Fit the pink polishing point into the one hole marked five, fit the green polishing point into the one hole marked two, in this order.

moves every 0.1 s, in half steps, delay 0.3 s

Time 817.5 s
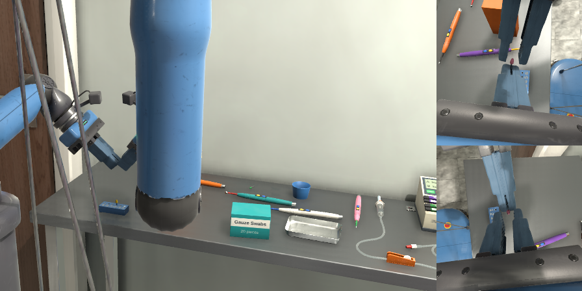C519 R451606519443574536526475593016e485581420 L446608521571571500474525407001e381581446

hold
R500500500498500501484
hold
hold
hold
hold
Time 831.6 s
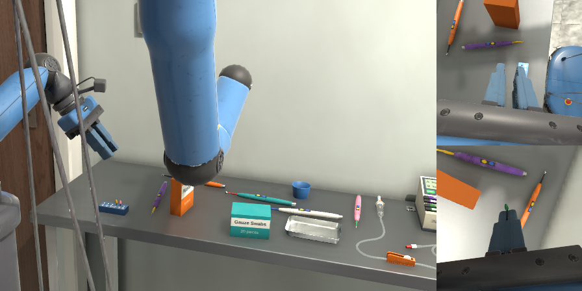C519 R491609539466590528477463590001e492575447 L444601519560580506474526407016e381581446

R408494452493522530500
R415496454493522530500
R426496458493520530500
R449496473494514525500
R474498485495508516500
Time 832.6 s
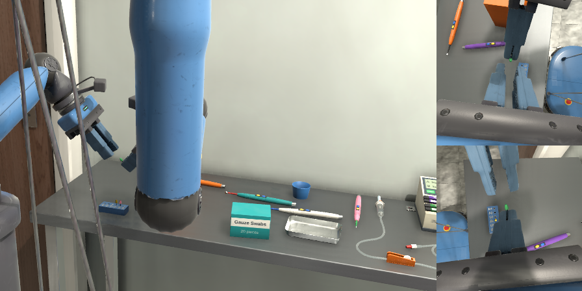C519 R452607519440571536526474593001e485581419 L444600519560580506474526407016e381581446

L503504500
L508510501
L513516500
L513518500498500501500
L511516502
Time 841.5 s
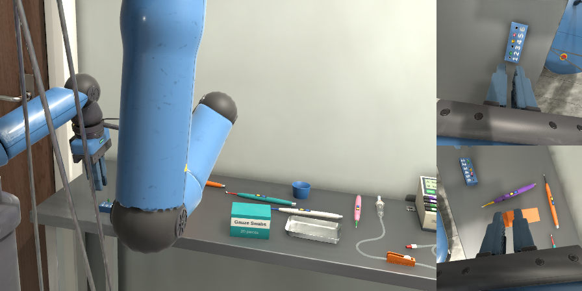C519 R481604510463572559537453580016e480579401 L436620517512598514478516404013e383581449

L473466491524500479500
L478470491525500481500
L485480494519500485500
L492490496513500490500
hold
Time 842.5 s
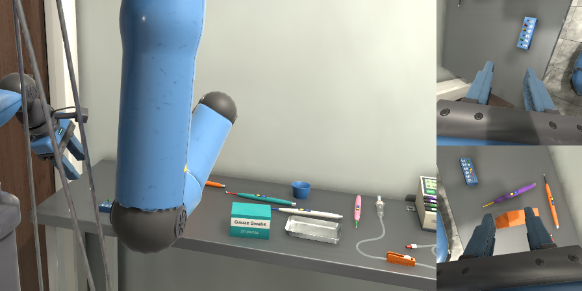C519 R481604510463572559537453580045e480579401 L427608513535583544486551415045e365575421

hold
hold
hold
hold
hold
hold
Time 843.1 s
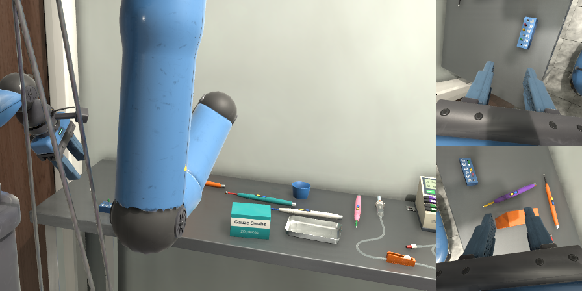C519 R481604510464572559537453580045e480579401 L427608513535583544486551415045e365575421

hold
hold
hold
hold
hold
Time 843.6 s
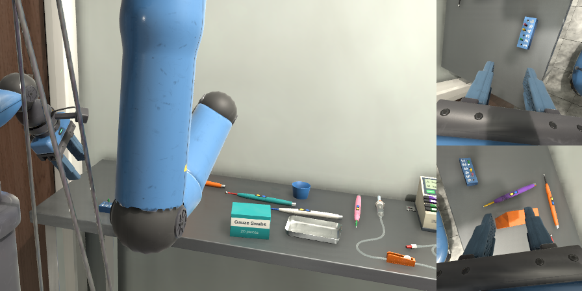C519 R481604510464572559537453580045e480579401 L427608513535583543486551415045e365575421

done
